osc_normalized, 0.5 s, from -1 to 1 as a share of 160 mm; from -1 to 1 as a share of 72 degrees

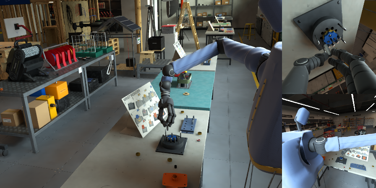R 628 -311 140, -17 63 -76, -86 28 42, 0, tips 0 -12 177, 15 14 179, -15 8 177. Base. Camera 282 1134 871, 31 -89 -33, -95 -31 -5

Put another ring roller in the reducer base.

[0.011, 0.033, -0.143, 0.000, 0.000, 0.000, 1.00, 0.000, 0.000, 0.000, 0.000, 0.000, 0.000, 0.000, 0.000, 0.000, 0.000, 0.000, 0.000]
